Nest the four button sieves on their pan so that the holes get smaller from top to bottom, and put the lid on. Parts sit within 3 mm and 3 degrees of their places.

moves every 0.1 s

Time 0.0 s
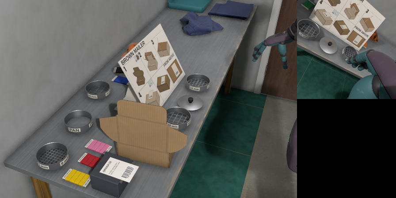C536 R616666539500600500415500553096t515488623i521606624m504606625r487607622l472604602e633549470

R500500499
Rt500499499i500502499
Rt500492497i500509496m500505498r500503499
Rt498485492i500517490m500513493r500510495l499505497
Rt499480487i500522484m500520486r500515490l499511492
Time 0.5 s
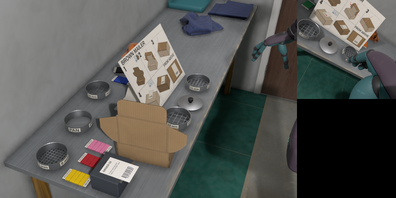C536 R615666539500600500415500553096t515480620i521612621m504612623r487611620l472606602e633549470

Rt500484487i500517488m500514489r500516488l498517485
Rt500491492i500510490m500510491l499513488
Rt501496495i500504495m500506495r500508493
Rr500506495l499504495
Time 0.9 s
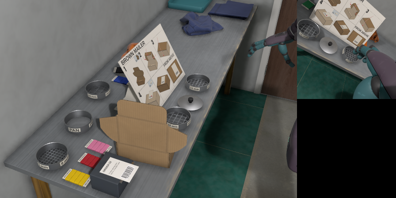C536 R615666539500600500415500553096t514464607i521630608m504629610r487627608l470622587e633549470

Rl499503496
B500497501
B501491502
B503481503
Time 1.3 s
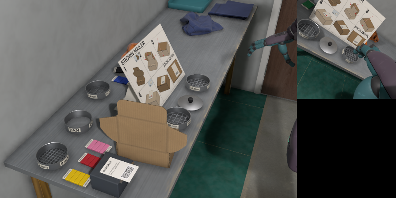C536 R616666540500600500415500552096t515464606i521630607m504630608r487631604l470623586e634549471

B505471505
B506462507
B507454509
B507447510
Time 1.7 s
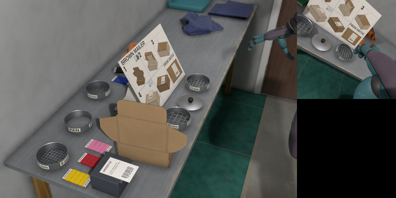C536 R619666554500600500414500551096t515464606i521630607m504630608r487631604l470623586e639549486

B508442512
B509437513
B510434513
B511432513
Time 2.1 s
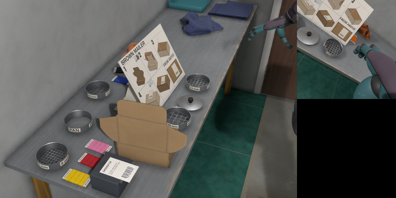C536 R626666578500600500412500547096t515464606i521630607m504630608r487631604l470623586e648549510

B511431513
B510432513
B510434513
B509438512
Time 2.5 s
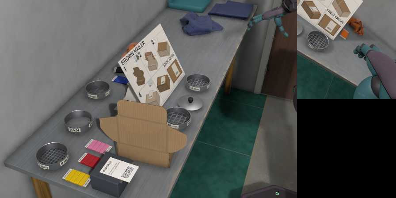C536 R631666605500600500410500544096t515464606i521630607m504630608r487631604l470623586e656549538

R500499499 B508443511
B507449510
B507456509
B506464507
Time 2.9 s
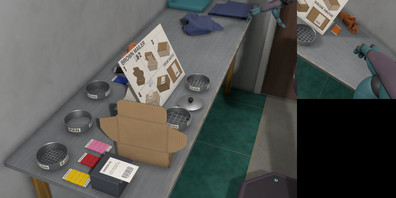C536 R635666626500600500409500541096t515464606i521630607m504630608r487631604l470623586e661549559

B504473505
B502482503
B501492502
B504498501
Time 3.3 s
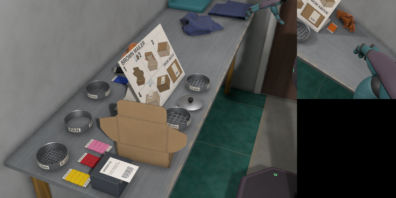C536 R636666633500600500408500540096t515464606i521630607m504630608r487631604l470623586e663549567

B512501502
B522501504
B532500506
B540500508
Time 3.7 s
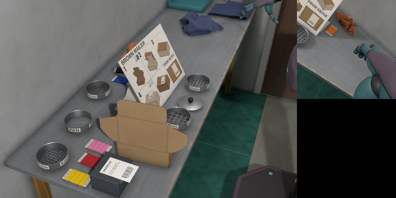C536 R627666635500600500408500539096t515464606i521630607m504630608r487631604l470623586e655549570

B548501510
B555501511
B562501513
B567501512
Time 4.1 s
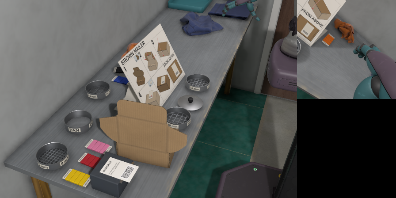C536 R605665642499600500407499536096t515464606i521630607m504630608r487631604l470623586e632549579

B569501513
B569502513
B568502514
B567502514
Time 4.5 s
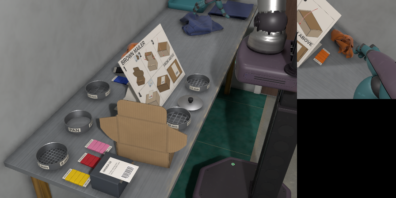C536 R571666651500600500405500532096t515464606i521630607m504630608r487631604l470623586e602549588

B564501513
B560501512
B555501511
B549501509
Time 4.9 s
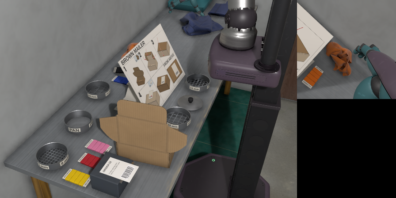C536 R542666657500600500404500529096t515464606i521630607m504630608r487631604l470623586e576549595

B542501509
B534500507
B524500504
B514500502
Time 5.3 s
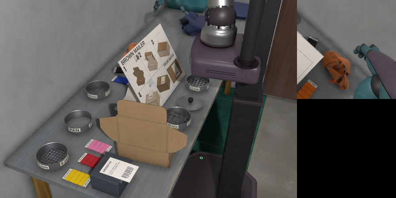C536 R525666660500600500404500527096t515464606i521630607m504630608r487631604l470623586e561549598

hold
hold
hold
hold
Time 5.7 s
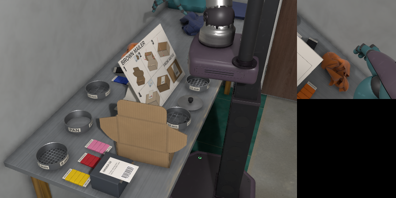C536 R524666660500600500404500527096t515464606i521630607m504630608r487631604l470623586e560549598

hold
R495500490500499500500t500501501i500499500m500499500r500497503l501500500
R488499478500498500500t500506505i500496503m500497501
R479498462500496500500t500503502i500498501m500499500
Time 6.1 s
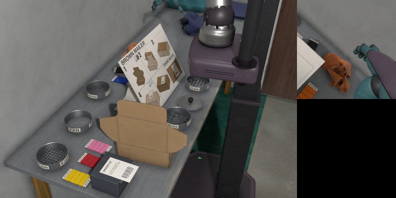C536 R523665657500600500403500526096t515465608i521628608m504629609r487629607l470622587e560548597

R472498451500494500500t500508506i500496503m500497502
R468498442500493500500t500499500i500500501m500499502l500500499
R465497437500492500500t500502502i500499501m500500501
R464497435500490500500t500497498i500502499
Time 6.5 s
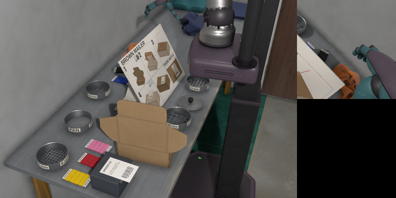C536 R513664641500600500402500519096t515469611i521626610m504628610r487628607l471621588e559545587

R464497434500489500500i500501500m500500501
R464498435500489500500
R464499434500489500500i500499501
R463499434500488500500i500499500
